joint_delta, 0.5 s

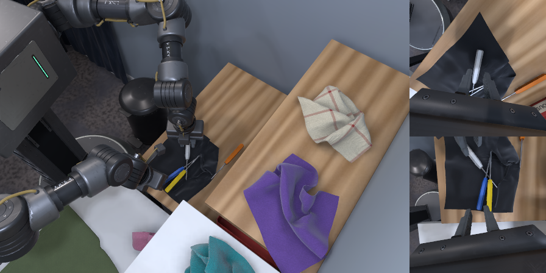R joints 104 13 -112 96 -50 11 -92, 539 -10 871, 4 33 -94, 100 -3 4, 27. L joints 103 15 -114 89 -70 13 95, 560 144 847, 0 1 -100, 93 37 0, 26. Torso joints 643. Base. Camera 858 -269 1842, -23 41 -88, 90 44 -3

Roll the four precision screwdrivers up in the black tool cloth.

L490499499503505490503500 B500500500
